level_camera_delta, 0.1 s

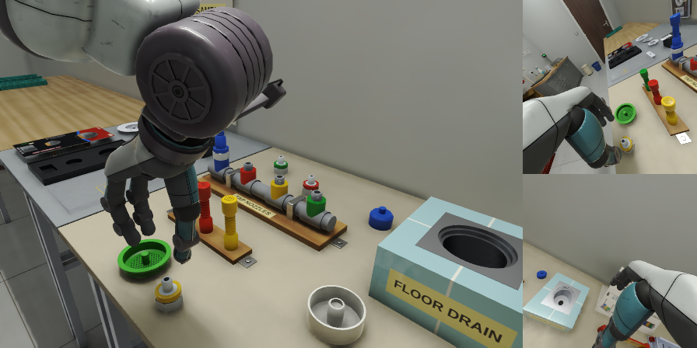R 310 24 227, 0 100 0, 77 0 64, 119, tips 21 -14 152, 30 130 154, 6 130 155. L -129 262 356, -1 100 2, 84 2 -54, 54, tips 21 -21 153, 34 -95 155, 9 -95 154. Base. Camera 379, 0 43 90, 100 0 0

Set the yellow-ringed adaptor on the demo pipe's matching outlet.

R500499499500500500500 L499501498500495500499t500500500i500501500m500500500 B500500500
